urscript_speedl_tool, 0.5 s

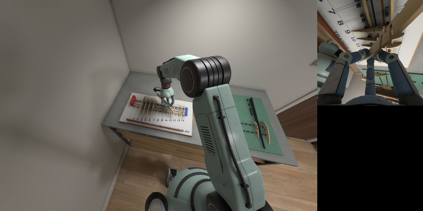R 71 639 417, 15 94 -31, 83 5 55, 0, tips 0 -10 147, 5 4 146, -6 5 145. Base. Camera 737, 0 84 54, 100 0 0

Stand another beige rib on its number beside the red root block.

speedl(in_tool([0.162, -0.247, -0.044, 0.29, 0.05, 0.85]), a=5)
rq_move(247)
set_thumb([0.000, 0.000, 0.000])
set_index([0.000, 0.000, 0.000])
set_middle([0.000, 0.000, 0.000])
set_base([0.000, 0.000, 0.000])
